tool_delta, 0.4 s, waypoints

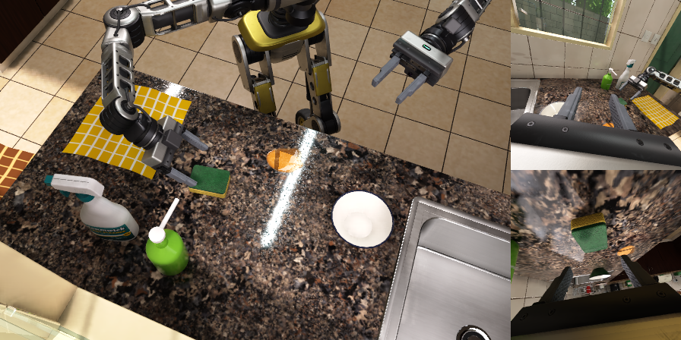R -132 848 467, 69 71 -15, 21 0 98, 88. L 274 651 534, -71 17 -68, -69 0 72, 50. Camera 947, 1 88 47, 100 -1 0

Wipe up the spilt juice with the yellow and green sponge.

R508500515 L500499500500500500500
